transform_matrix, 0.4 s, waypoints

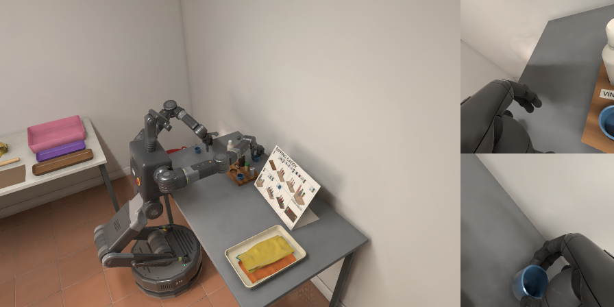R 757 -45 33, 0 0 -100, 94 33 0, 40, tips 16 18 124, 24 73 125, 6 74 125, -10 40 62, -21 39 56. L 496 169 89, 1 -1 -100, -66 -75 0, 65, tips 15 -7 124, 23 -87 126, 6 -87 125, -10 -41 66, -21 -40 59. Base. Camera -231 -1437 1281, 40 71 -58, 86 -50 -2
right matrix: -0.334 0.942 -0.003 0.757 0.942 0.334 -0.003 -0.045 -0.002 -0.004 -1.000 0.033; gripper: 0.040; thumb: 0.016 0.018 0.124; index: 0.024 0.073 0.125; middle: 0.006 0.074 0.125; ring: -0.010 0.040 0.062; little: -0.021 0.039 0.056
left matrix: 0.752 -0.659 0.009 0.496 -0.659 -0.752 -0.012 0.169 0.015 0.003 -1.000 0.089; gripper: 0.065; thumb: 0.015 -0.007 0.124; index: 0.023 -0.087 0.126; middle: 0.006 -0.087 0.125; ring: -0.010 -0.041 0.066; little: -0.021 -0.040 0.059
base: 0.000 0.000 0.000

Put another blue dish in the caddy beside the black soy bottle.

right matrix: -0.334 0.943 -0.003 0.757 0.943 0.334 -0.003 -0.045 -0.002 -0.004 -1.000 0.033; gripper: 0.025; thumb: 0.016 0.036 0.120; index: 0.023 0.063 0.123; middle: 0.006 0.064 0.123; ring: -0.010 0.040 0.058; little: -0.021 0.040 0.053
left matrix: 0.716 -0.698 0.003 0.459 -0.698 -0.716 -0.011 0.246 0.010 0.005 -1.000 0.079
